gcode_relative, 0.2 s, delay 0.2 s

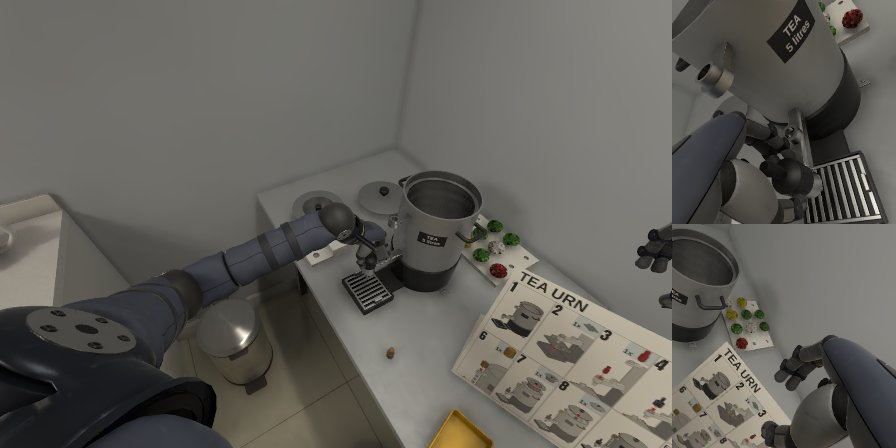R 501 -200 452, 0 0 -100, 98 18 0, 41, tips 15 19 124, 23 75 126, 6 75 126, -10 40 66, -22 39 60. L 572 204 157, 0 0 -100, -97 26 0, 34, tips 16 -21 124, 24 -71 126, 6 -70 125, -10 -41 57, -22 -42 51. Base. Camera 120 41 763, 61 35 -71, 50 -87 0

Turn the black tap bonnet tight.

T2 G91 G1 X-0.5 Y-0.4 Z0.0 A0.1 B0.1 C19.7 S34.6
T2 M100 (index) 0.4 -1.8 0.2
T2 M100 (middle) 0.0 -0.9 0.0
